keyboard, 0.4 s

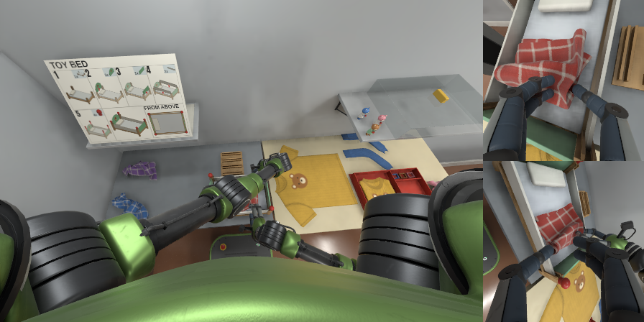R 48 807 169, -19 65 74, 13 -73 68, 30, tips 0 -24 146, 12 23 146, -12 23 147. L 60 889 342, -46 80 -37, -24 29 93, 27, tips 0 23 145, 12 -22 146, -12 -22 147. Base. Camera 976, 0 88 47, 100 0 0

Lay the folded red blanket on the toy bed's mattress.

L> a6 r15 s2 i2 e1 l7 z3 thumb 0 -1 0 index 0 1 0 middle 0 1 0
